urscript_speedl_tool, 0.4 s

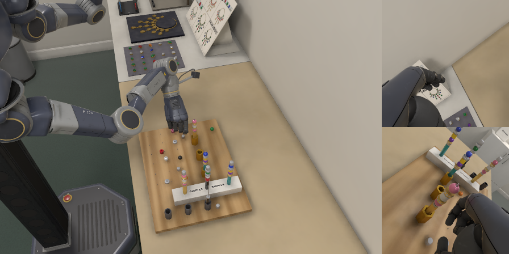R -45 897 797, 4 100 -2, 28 -3 -96, 11, tips 18 29 106, 17 66 108, 7 43 74, -10 41 66, -22 39 59. L -156 557 1148, 0 100 0, -97 0 -23, 96, tips 15 12 123, 21 -106 124, 4 -106 125, -13 -107 122, -28 -104 102. Base. Camera 974, -1 74 67, 100 1 0

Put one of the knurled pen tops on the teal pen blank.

speedl(in_tool([-0.004, -0.010, 0.066, -0.02, -0.01, 0.10]), a=5) # right
rq_move(227) # right
set_thumb([0.000, 0.000, 0.000]) # right
set_index([0.000, 0.000, 0.000]) # right
set_middle([0.000, 0.000, 0.000]) # right
set_ring([0.000, 0.000, 0.000]) # right
set_little([0.000, 0.000, 0.000]) # right
speedl(in_tool([-0.001, 0.000, 0.000, 0.00, 0.00, 0.00]), a=5) # left
rq_move(0) # left
set_thumb([0.000, 0.000, 0.000]) # left
set_index([0.000, 0.000, 0.000]) # left
set_middle([0.000, 0.000, 0.000]) # left
set_ring([0.000, 0.000, 0.000]) # left
set_little([0.000, 0.000, 0.000]) # left
set_base([0.000, 0.000, 0.000])
